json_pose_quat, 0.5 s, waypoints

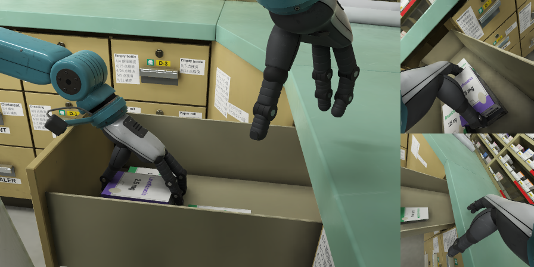R 509 -6 315, 0 0 -100, 100 0 0, 96, tips 15 -12 123, 21 106 124, 4 106 125. L 460 239 84, -4 -3 -100, -67 74 0, 96, tips 15 18 119, 22 -113 121, 4 -108 124. Camera 206 -209 468, 57 68 -46, 78 -62 5
{"right": {"position": [0.509, -0.006, 0.315], "rotation": [0.000, -0.707, -0.707, 0.000], "gripper": 0.096, "thumb": [0.015, -0.012, 0.123], "index": [0.021, 0.106, 0.124], "middle": [0.004, 0.106, 0.125]}, "left": {"position": [0.460, 0.239, 0.084], "rotation": [0.022, 0.359, -0.933, 0.007], "gripper": 0.096, "thumb": [0.015, 0.018, 0.119], "index": [0.022, -0.113, 0.121], "middle": [0.004, -0.108, 0.124]}}

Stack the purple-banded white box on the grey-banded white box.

{"left": {"position": [0.460, 0.241, 0.070], "rotation": [0.022, 0.363, -0.932, 0.007], "thumb": [0.016, 0.015, 0.120], "index": [0.021, -0.105, 0.124], "middle": [0.004, -0.106, 0.124]}}
